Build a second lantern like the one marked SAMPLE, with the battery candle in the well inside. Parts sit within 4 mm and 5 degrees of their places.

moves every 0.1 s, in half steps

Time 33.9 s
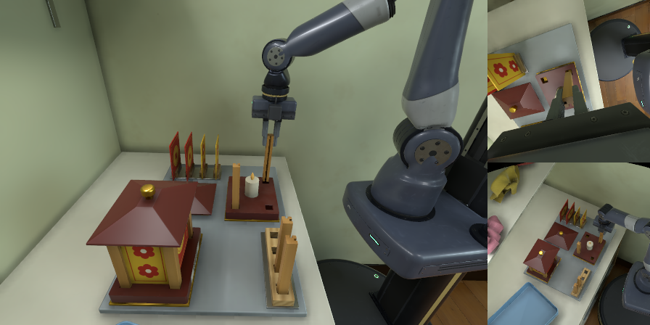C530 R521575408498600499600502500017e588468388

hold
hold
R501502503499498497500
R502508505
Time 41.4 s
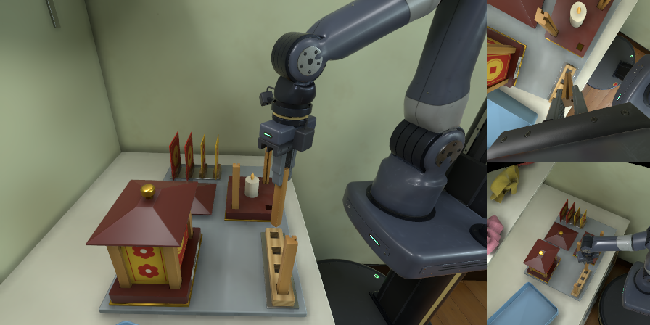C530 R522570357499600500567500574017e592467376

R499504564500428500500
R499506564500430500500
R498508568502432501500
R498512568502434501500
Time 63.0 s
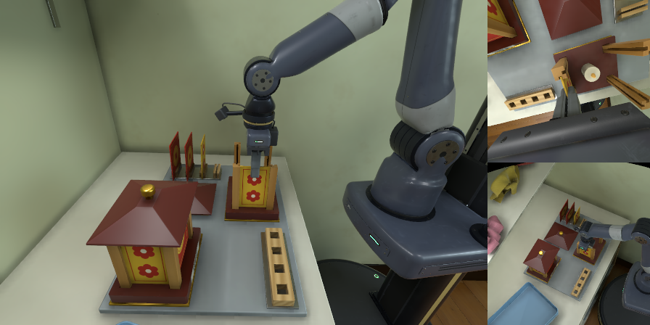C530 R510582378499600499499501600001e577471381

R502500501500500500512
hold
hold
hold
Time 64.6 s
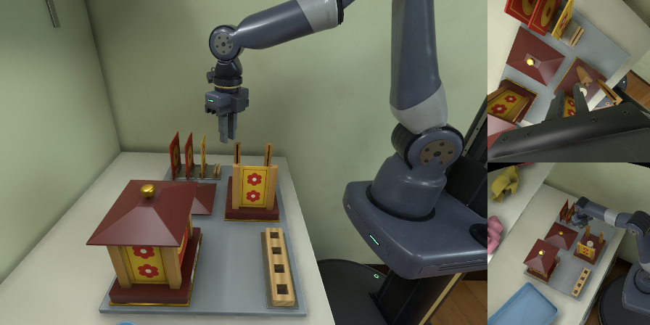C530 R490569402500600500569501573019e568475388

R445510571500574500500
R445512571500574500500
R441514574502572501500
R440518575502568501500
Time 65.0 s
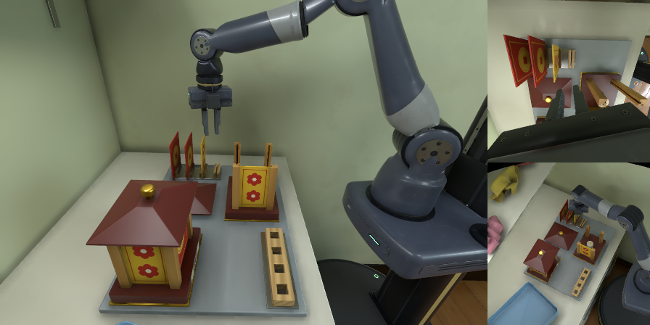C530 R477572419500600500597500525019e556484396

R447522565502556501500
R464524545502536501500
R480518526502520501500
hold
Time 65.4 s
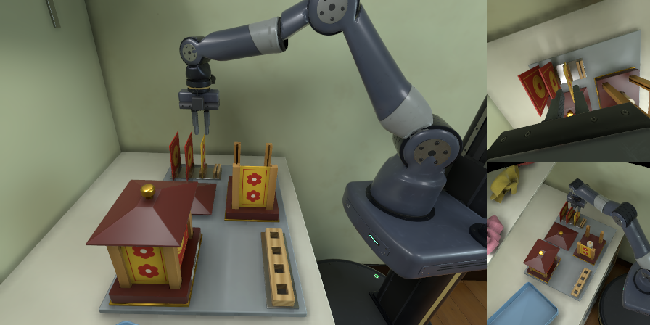C530 R470577427500600500600500501019e547492402

R502500501
R503498499499500502500
hold
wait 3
R504498497
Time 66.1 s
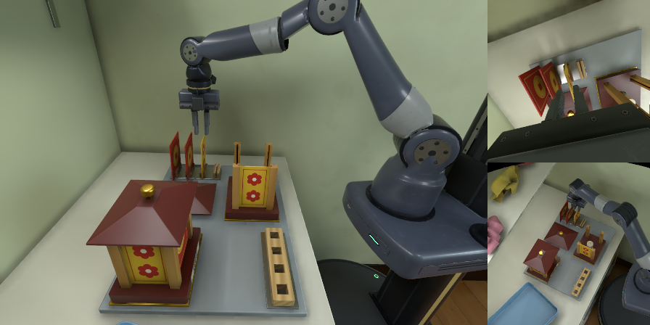C530 R470576427499600500600501501019e547492402

hold
hold
hold
R502512501
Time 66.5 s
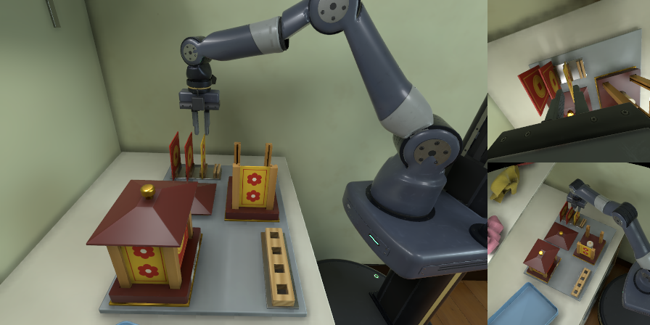C530 R470577427499600500600501501019e547492402

R504524502
R504532500
R503532499
R500530500
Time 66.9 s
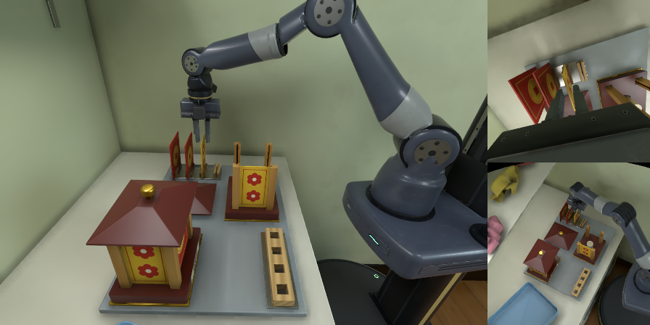C530 R470584427499600500600501501019e546494402

R502524501
R503516499
R503508499
hold
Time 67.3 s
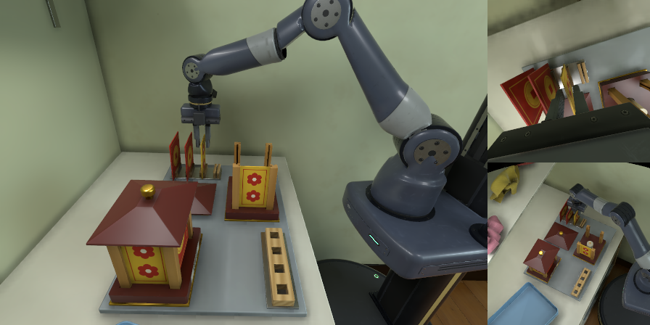C530 R470587427499600500600501501019e544495403

hold
R502498501500500500480
hold
hold
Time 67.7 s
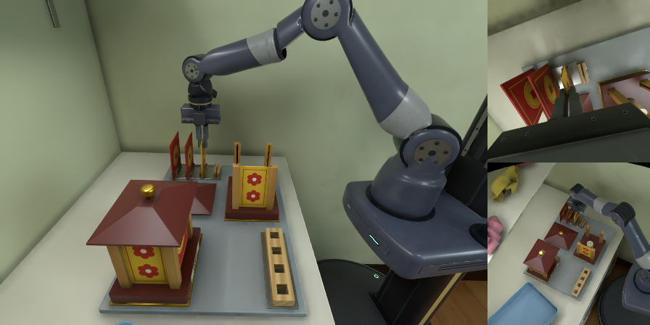C530 R470587427499600500600501501003e544495403

hold
hold
hold
R503486499
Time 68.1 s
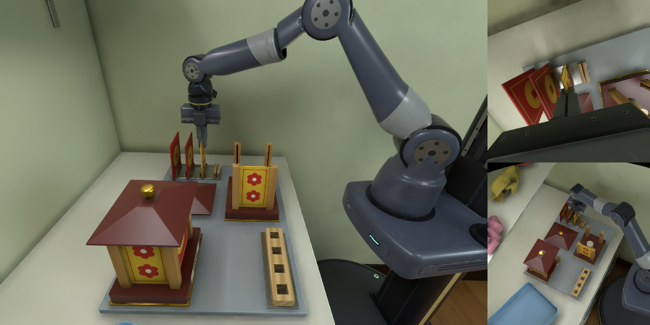C530 R470587427499600500600501501001e545495403

R503474499
R503458499
R506450501500498500500
R521444502500486500500
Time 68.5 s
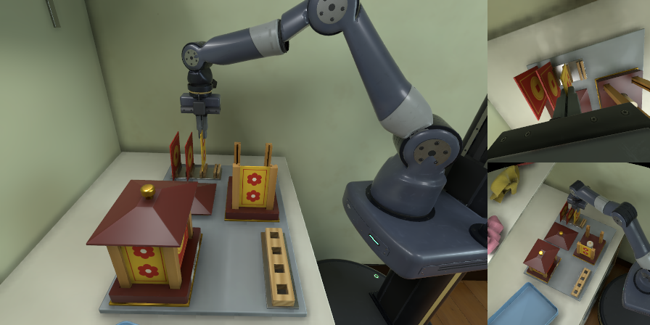C530 R471578427499600500600501503001e547493402

R540442504500472500500
R559440502500454500500
R570440499500438500500
R571444493500432500500
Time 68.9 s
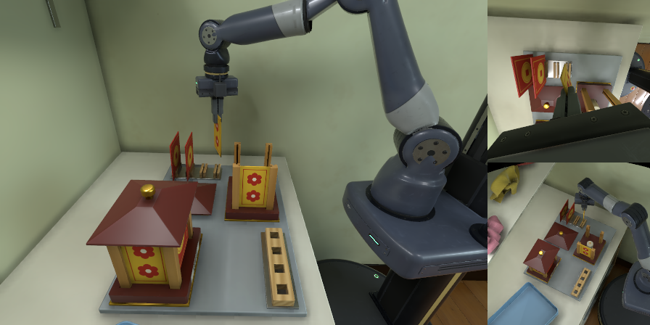C530 R484565427499600500591501541001e559483400

R565450485500430500500
R559454480501430498500
R557456475501428498500
R552458468500430500500
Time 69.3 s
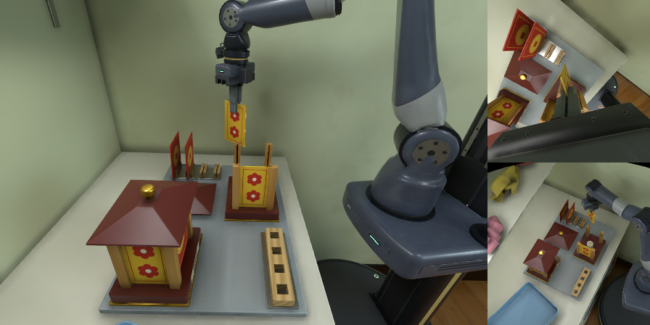C530 R497555423499600500558500582001e572474395

R550458462500430500500
R550460453501430498500
R548464448499434497500
R537478453498448499500
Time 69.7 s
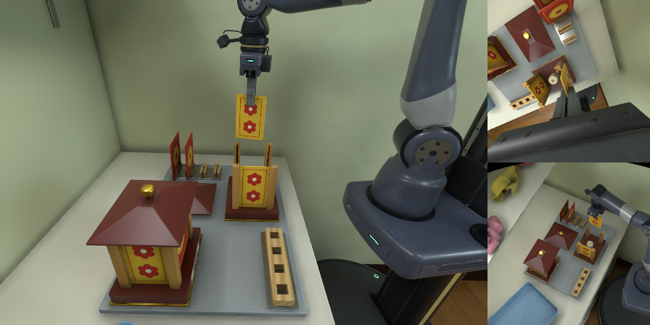C530 R507547412499600500510500599001e585469389

R524492465500466500500
R512500481500484500500
R505500494
hold
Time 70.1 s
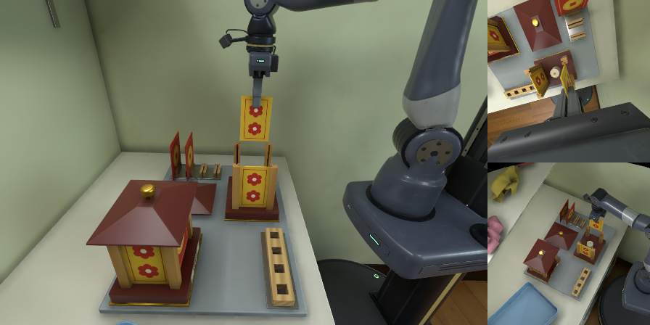C530 R510547408499600500499500600001e589468387

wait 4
R499500502
hold
hold
hold
R500502500
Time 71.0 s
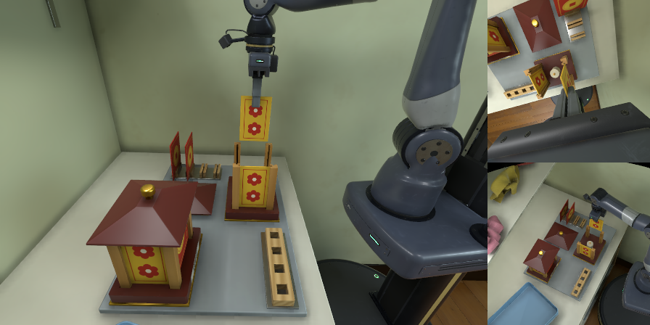C530 R509547409499600500500500600001e589468387

R500506500500498500500
R500510500
R500510500
R500510500
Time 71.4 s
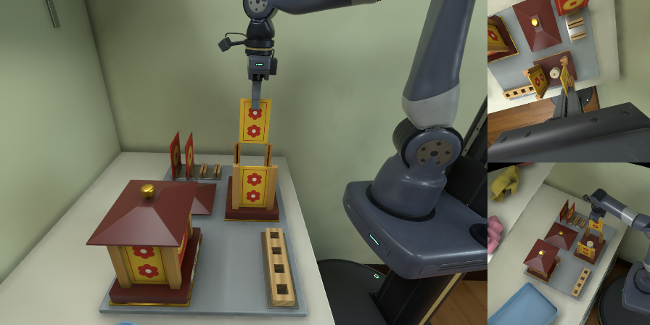C530 R509549409499600500499500600001e588468387

R502510501
R502510501
hold
hold
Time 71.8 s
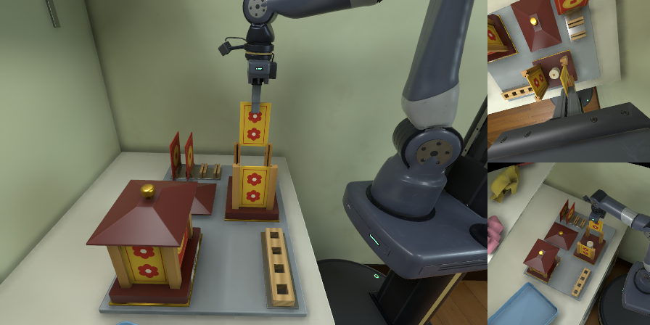C530 R509551409499600500499500600001e588468387

R500500500
R500514500
R502532501
R503552499
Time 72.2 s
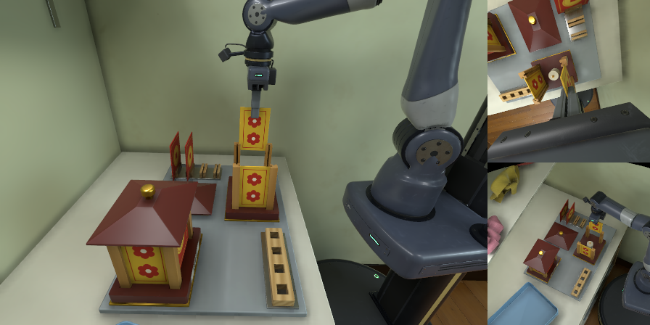C530 R509556409499600500499500600001e587468387

R503568499
R500576500
R500574500
R502568501
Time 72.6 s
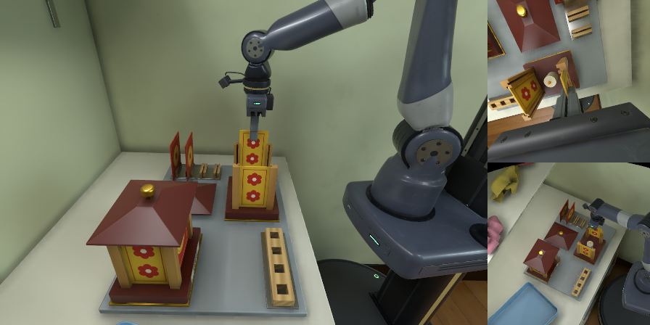C530 R509573409499600500499500600001e580470389

R502556501500500500500
R502540501
R503528499
R500516500
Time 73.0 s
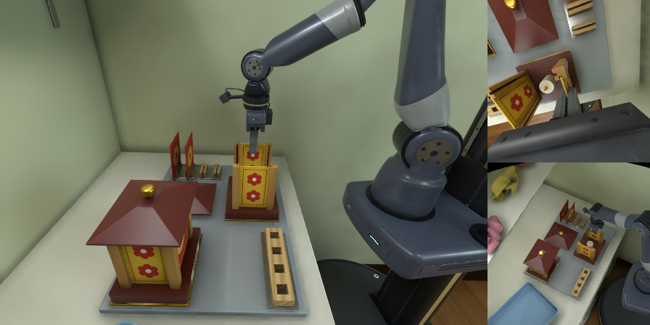C530 R509581409499600500499500600001e575472390

R500506500
hold
hold
R500500500500500500512
hold
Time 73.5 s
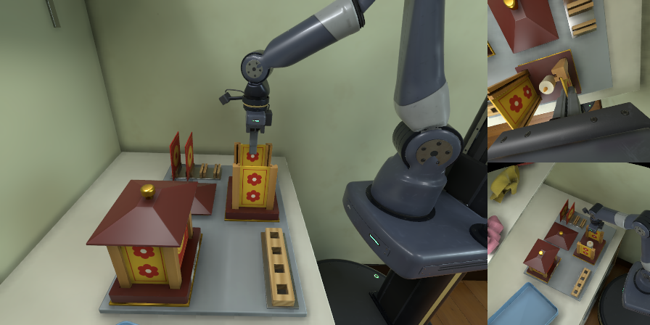C530 R509582409499600500499500600003e575473391

hold
hold
R502492501500500500506
R502478501
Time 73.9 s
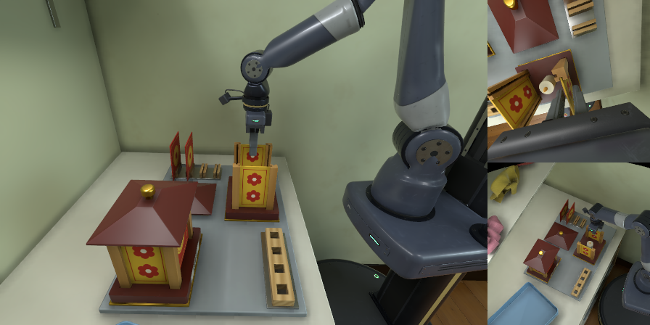C530 R509581409500600500499500600019e575472391

R502460501
R502446501
R491446505500492500500
R470462512500476500500
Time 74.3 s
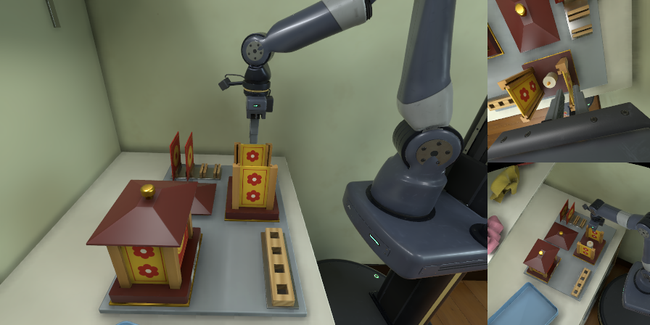C530 R508571409499600500496500600019e580471389

R447480521498458499500
R431492526498444499500
R426498528500434500500
R429504527500430500500
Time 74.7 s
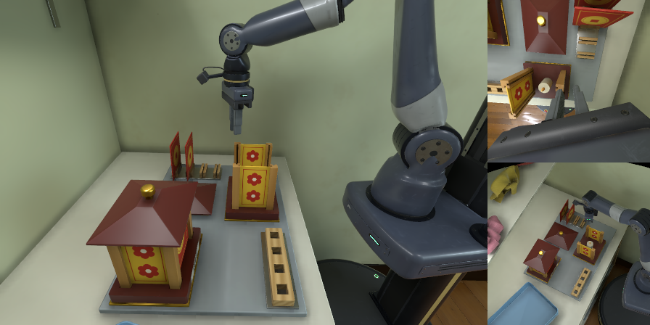C530 R494568414500600500457500590019e569475393

R430506528500430500500
R431506526501430503500
R429508525501430503500
R431510526500430500500
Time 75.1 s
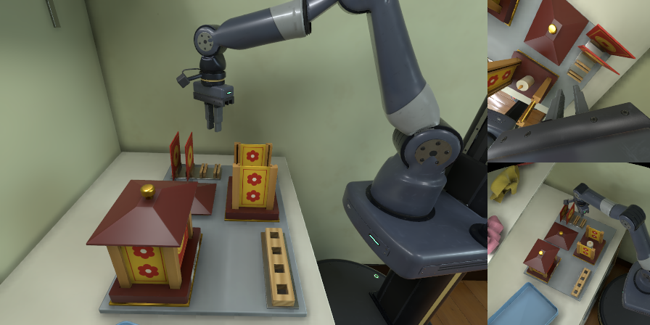C530 R479570420500600500417500556019e556484397

R428516529500428500500
R422520531499430502500
R432522524499442502500
R454524517501462503500
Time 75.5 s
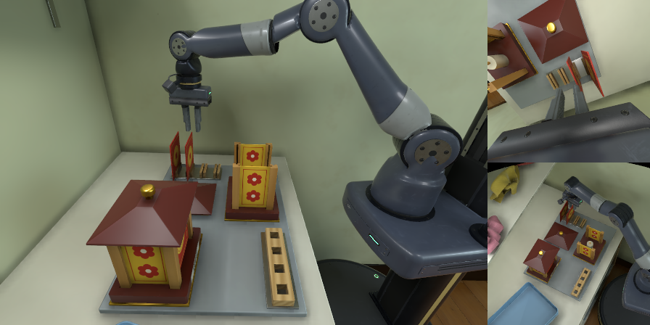C530 R463574426500600499400500509019e542498402

R475518510501480503500
R491508505
hold
hold
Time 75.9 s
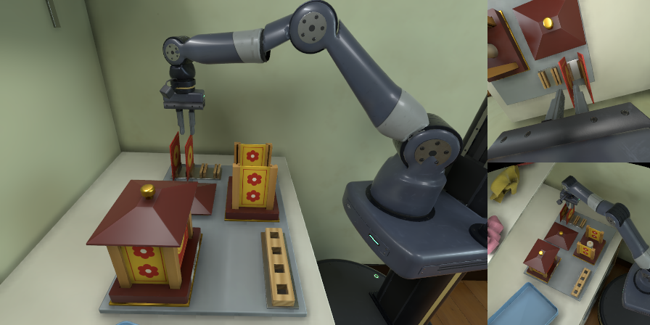C530 R459577427499600500400499500019e539502403

hold
hold
hold
R503496499
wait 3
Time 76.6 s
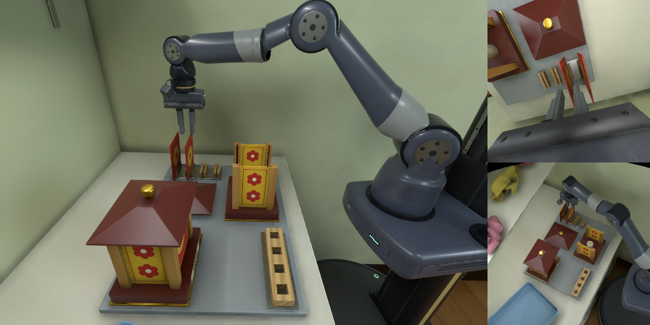C530 R459576427499600500400499500019e539501403

R501512498
R497526496
R499534497
R501536498
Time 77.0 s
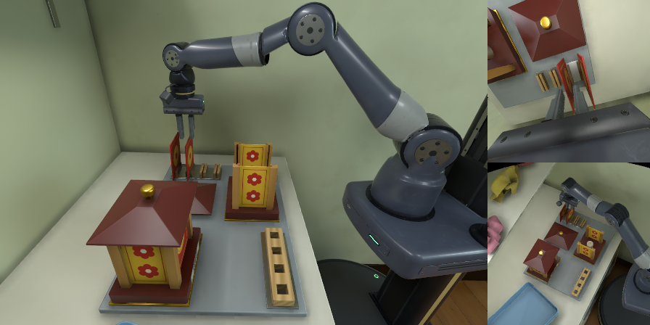C530 R459581427499600500400499500019e538503403

R502532501
R502526501
R503516499
R503508499
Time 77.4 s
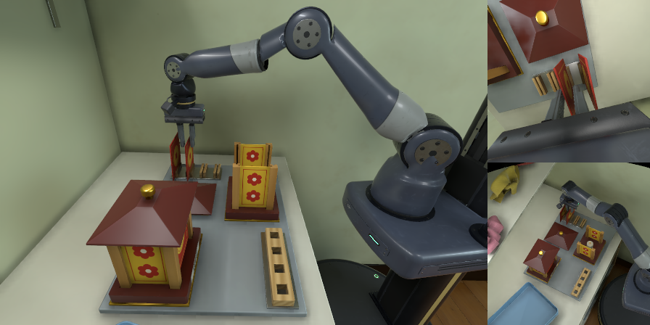C530 R459587427499600500400499500019e537505403

hold
hold
R502498501500498500480
hold
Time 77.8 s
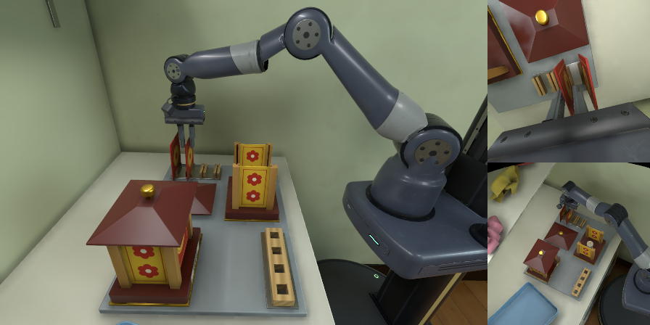C530 R459588427499600500400499499013e536505403

R503498499500500500500
hold
hold
hold
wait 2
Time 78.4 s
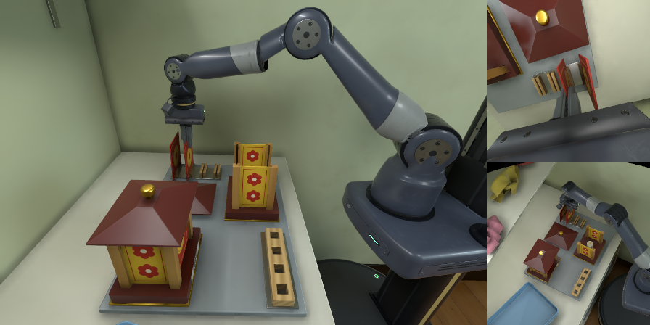C530 R459588427499600500400499499002e536505403

R502488501
R502474501
R502458501
R503446499
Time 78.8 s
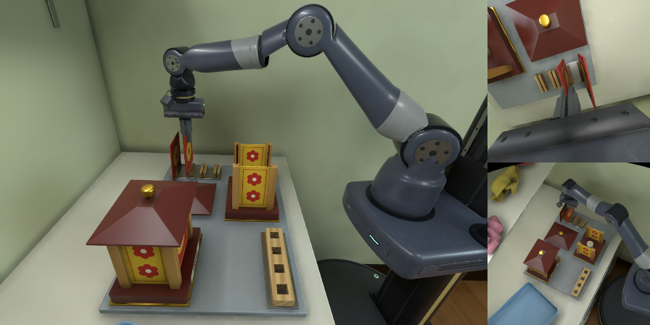C530 R459581427499600500400499499002e537503403

R514428494
R527416486
R545414477
R561420468
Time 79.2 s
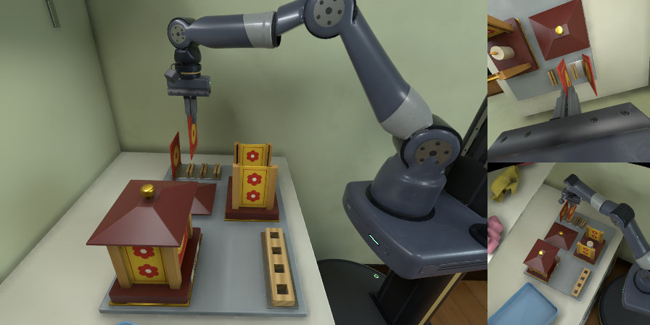C530 R466564423499600500400499499002e545494400

R573432460
R579440459
R586446458
R588454457
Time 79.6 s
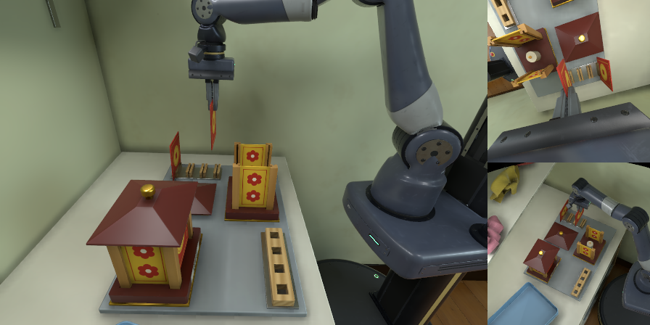C530 R483552414499600500400499499002e562479394

R590460453
R588466452
R591472451500500500500
R594476450
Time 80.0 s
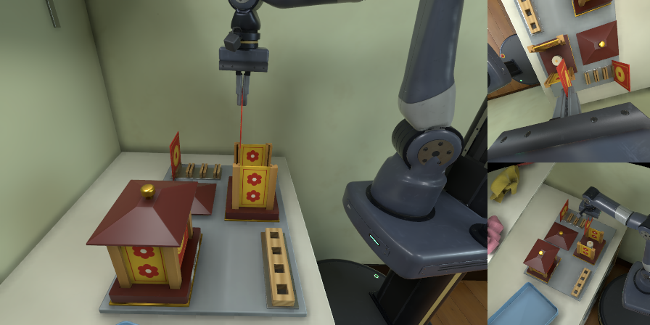C530 R503545403498600500400498499002e582470387

R593486452
R590498453
R566514466501500498500
R541524480
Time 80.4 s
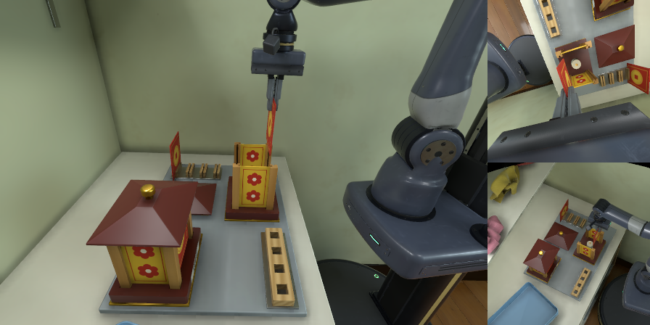C530 R520546394499600501400499499002e600466382

R518518491
R505506498
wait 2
R500498500
hold
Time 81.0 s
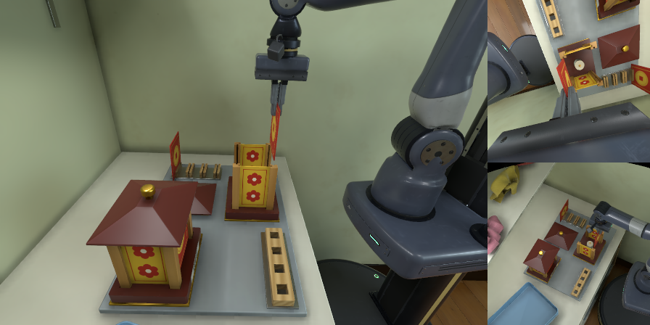C530 R521547394499600501400499499002e602466382

hold
R499500502
hold
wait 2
R501502498
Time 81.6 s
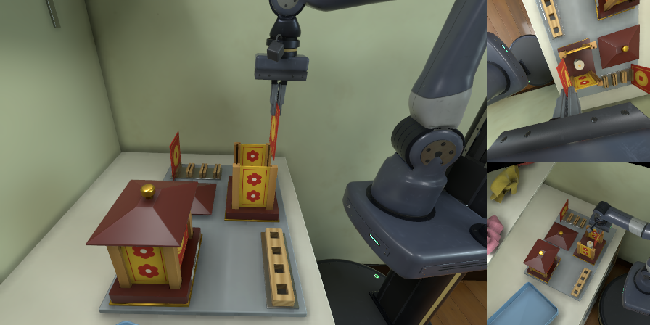C530 R521548394499600501400499499002e602466382

R499506497500498500500
R499508497
R501510498
R500510500
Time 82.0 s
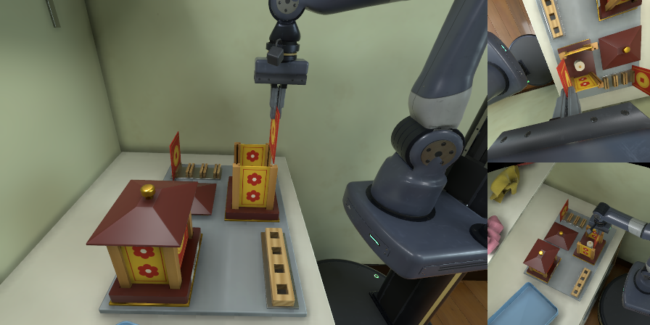C530 R521550393499600501400499499002e601466382

R500510500
R500510500
R500506500
hold
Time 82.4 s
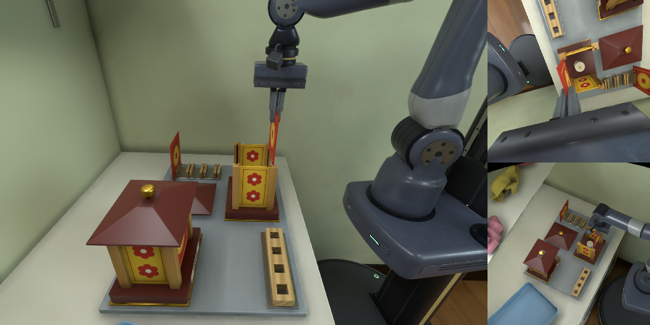C530 R521551393499600501400499499002e600466382

hold
R502514501
R502534501
R500554500
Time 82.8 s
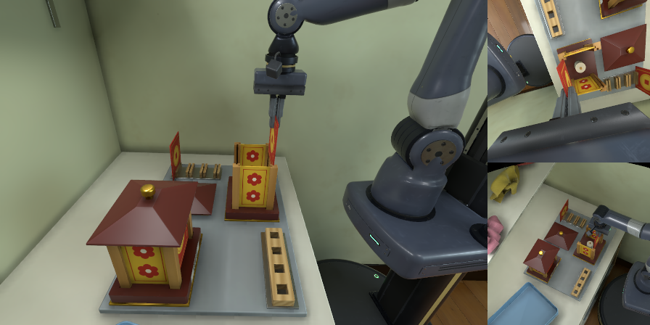C530 R521557393499600501400499499002e599466382

R500568500
R502574501
R502574501500500500500
R500566500
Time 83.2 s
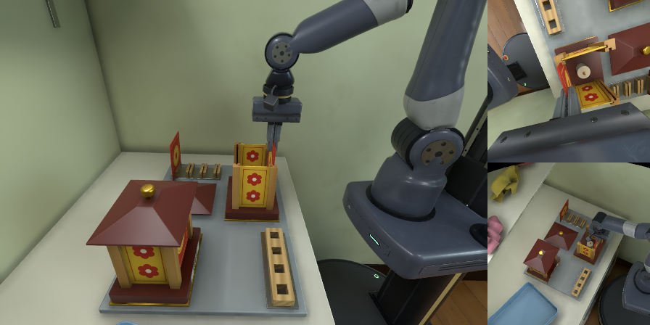C530 R521573393500600501400500499002e592467383

R500556500
R502542501
R502528501
R500514500
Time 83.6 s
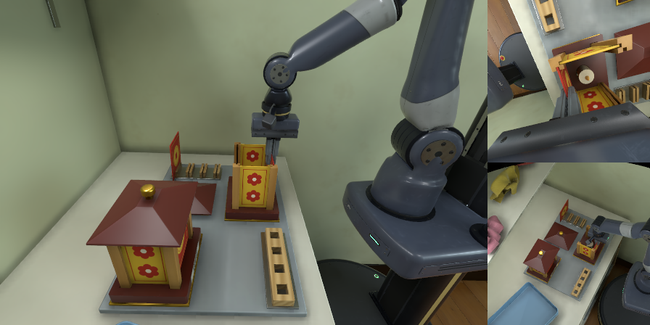C530 R521581393499600501400500499002e585469384

R500506500
hold
hold
hold
R502500501500500500512
